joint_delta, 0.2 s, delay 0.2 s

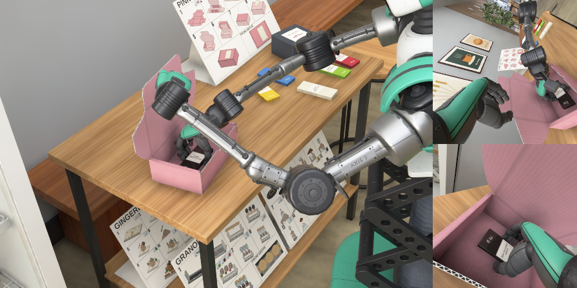R joints 78 -1 -77 61 27 -79 75, 627 80 18, 0 0 -100, 98 -20 0, 57, tips 16 12 125, 21 84 126, 4 84 125, -13 83 121, -27 81 110. L joints 68 34 -19 77 94 -84 -82, 640 190 272, 51 -34 -79, 15 94 -31, 23, tips 15 -28 124, 21 -65 125, 4 -65 125, -12 -67 122, -28 -68 109. Torso joints 187. Base. Camera 213 1254 1040, 22 -75 -62, -97 -24 -6

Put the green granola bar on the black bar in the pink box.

R506502506508504489496503t500497500i500500500m500500500r500501500l499505500 L500500500500500500500499t500500500i500500500m500500500r500500500l500500500 B500500500
